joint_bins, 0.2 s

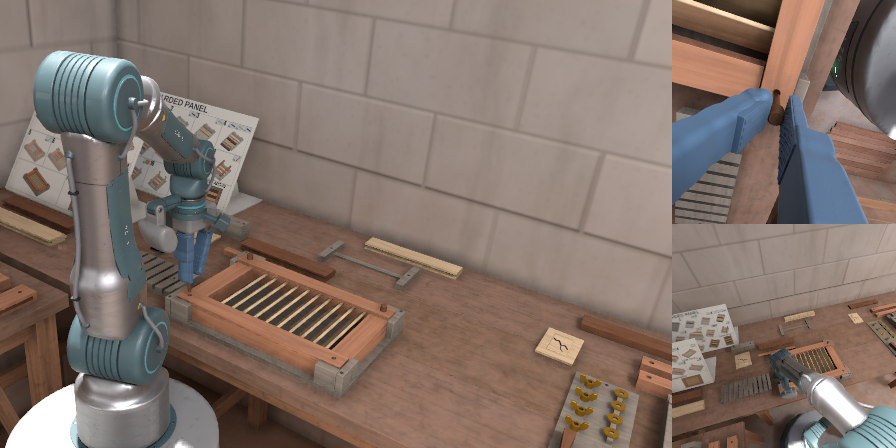R joints 0 -12 137 0 56 -70, 308 1 105, -2 0 -100, -94 33 2, 12. Torso joints 27. Base. Camera -753 -432 761, 90 12 -42, 18 -98 10

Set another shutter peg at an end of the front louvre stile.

129 132 130 129 123 126 21 128 128 128 128
